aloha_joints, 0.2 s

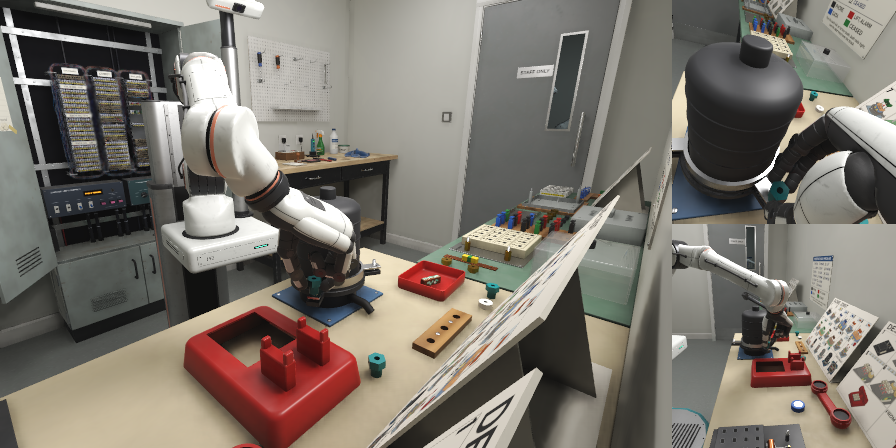R joints 17 41 70 8 99 -121, 663 -34 92, -23 9 -97, 36 93 0, 19, tips 21 46 177, 34 87 179, 9 87 178, -14 57 94, -30 55 85. Torso joints 465. Base. Camera 1123 -361 361, -74 61 -29, 63 77 1
[0.291, 0.710, 1.218, 0.141, 1.731, -2.105, 0.14, 0.021, 0.046, 0.177, 0.034, 0.087, 0.179, 0.009, 0.087, 0.178, -0.014, 0.057, 0.094, -0.030, 0.055, 0.085, 0.465, 0.000, 0.000, 0.000]

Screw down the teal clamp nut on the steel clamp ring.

[0.290, 0.727, 1.195, 0.124, 1.764, -2.121, 0.12, 0.022, 0.051, 0.175, 0.033, 0.085, 0.177, 0.009, 0.085, 0.177, -0.014, 0.057, 0.092, -0.030, 0.056, 0.083, 0.465, 0.000, 0.000, 0.000]
